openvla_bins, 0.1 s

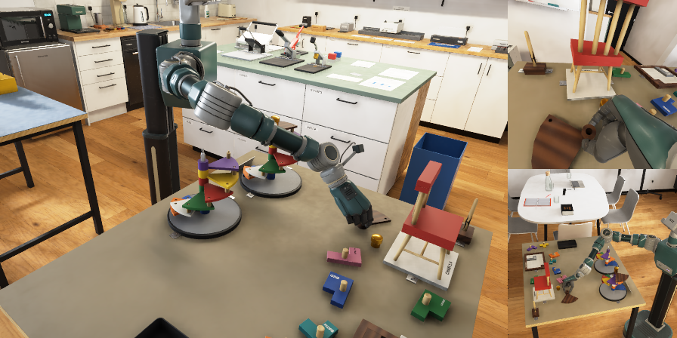R 313 148 1010, 36 73 58, 38 46 -80, 11, tips 14 26 124, 15 61 125, 7 44 63, -10 42 57, -22 41 51. Base. Camera 623, 4 -88 -48

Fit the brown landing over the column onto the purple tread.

125 119 123 128 127 128 0 128 128 128 128 128 129 128 128 128 128 129 127 128 129 127 128 128 128
